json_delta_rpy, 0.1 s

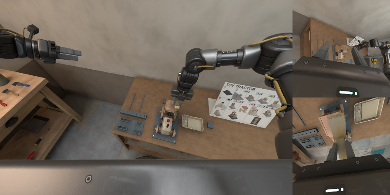R 466 -190 1065, -14 5 -99, -26 -97 -1, 25. L 556 316 1334, 44 -75 -50, -43 -66 61, 70. Base. Head 0 55. Camera 121 1 1624, 57 0 -82, 0 -100 0

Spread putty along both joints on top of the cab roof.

{"right": {"position": {"x": -3.8, "y": 1.5, "z": -0.8}, "rotation": {"roll": -0.2, "pitch": 0.2, "yaw": 0.0}, "grip": 0.12}}
